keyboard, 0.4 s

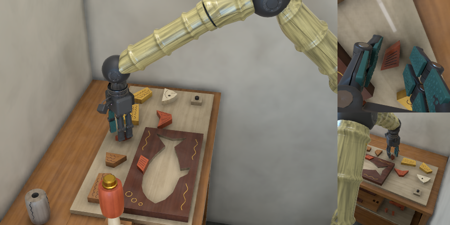R -155 849 1081, 0 100 0, -57 0 82, 44. Base. Camera 906, 0 58 81, 100 0 0

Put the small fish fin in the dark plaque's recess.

> f8 x28
